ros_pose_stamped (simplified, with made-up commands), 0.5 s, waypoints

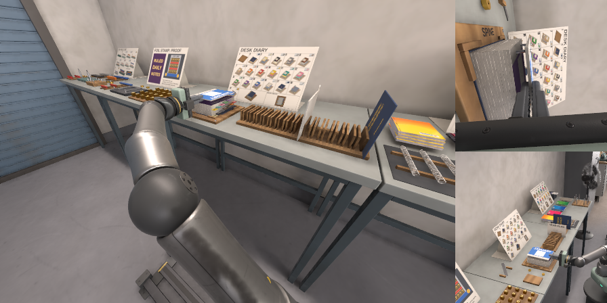R 697 154 82, 72 -69 0, 0 0 100, 3. Base. Head -9 34. Camera 20 137 256, 82 -12 -56, -15 -99 0
pose: {position: {x: 0.6975, y: 0.1541, z: 0.0822}, orientation: {x: 0.650, y: 0.279, z: 0.278, w: 0.650}}
gripper: {position: 0.0031}
base: {forward: 0.0000, left: 0.0000, turn_left: 0.000}
head: {pan: -0.151, tilt: 0.594}

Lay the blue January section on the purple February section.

pose: {position: {x: 0.6954, y: 0.1543, z: 0.0807}, orientation: {x: 0.649, y: 0.279, z: 0.278, w: 0.651}}
gripper: {position: 0.0181}
base: {forward: 0.0001, left: 0.0001, turn_left: 0.000}
